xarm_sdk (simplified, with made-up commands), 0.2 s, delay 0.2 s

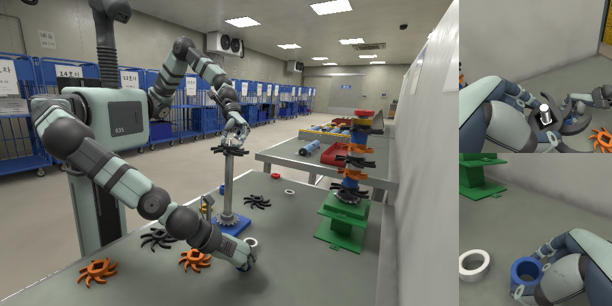R 684 -129 33, -1 62 -78, 100 -1 -2, 24, tips 13 14 105, 13 65 106, 5 36 62, -9 34 55. L 569 7 282, -7 -62 -79, -100 10 1, 25, tips 14 -14 105, 13 -65 105, 5 -38 53, -9 -37 47. Base. Camera 858 -573 437, -43 86 -27, 89 46 4
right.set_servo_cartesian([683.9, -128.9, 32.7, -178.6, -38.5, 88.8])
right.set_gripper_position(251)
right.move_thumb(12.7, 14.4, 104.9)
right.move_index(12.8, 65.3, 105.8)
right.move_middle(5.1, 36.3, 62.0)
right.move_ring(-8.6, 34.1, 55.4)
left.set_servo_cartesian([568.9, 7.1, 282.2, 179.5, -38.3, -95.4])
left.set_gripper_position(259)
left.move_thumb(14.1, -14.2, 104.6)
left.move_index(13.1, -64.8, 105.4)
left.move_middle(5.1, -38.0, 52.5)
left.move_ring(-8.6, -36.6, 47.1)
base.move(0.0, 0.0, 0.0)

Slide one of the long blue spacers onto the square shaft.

right.set_servo_cartesian([684.1, -129.0, 32.2, -178.6, -38.4, 88.8])
right.set_gripper_position(62)
right.move_thumb(13.6, 31.0, 101.2)
right.move_index(13.7, 52.0, 103.3)
right.move_middle(5.2, 36.4, 58.0)
right.move_ring(-8.6, 34.1, 52.4)
left.set_servo_cartesian([568.3, 7.3, 198.2, 179.3, -38.3, -95.3])
left.set_gripper_position(103)
left.move_thumb(14.1, -30.2, 101.6)
left.move_index(14.3, -48.6, 102.3)
left.move_middle(5.1, -38.0, 52.4)
